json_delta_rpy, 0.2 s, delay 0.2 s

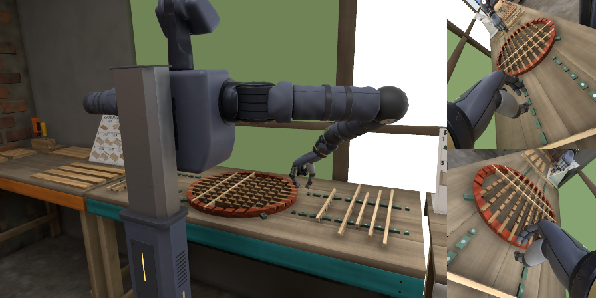R 421 -248 848, 0 0 -100, 0 100 0, 22, tips 15 29 124, 23 65 125, 6 65 125, -10 40 66, -22 39 59. L 450 400 914, 0 0 -100, 0 100 0, 24, tips 14 -27 124, 24 -66 126, 6 -66 125, -9 -40 66, -22 -39 59. Base. Camera -693 -573 1269, 83 50 -23, 50 -86 -4

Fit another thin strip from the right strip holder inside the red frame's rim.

{"right": {"position": {"x": -0.1, "y": -32.0, "z": -7.1}}}
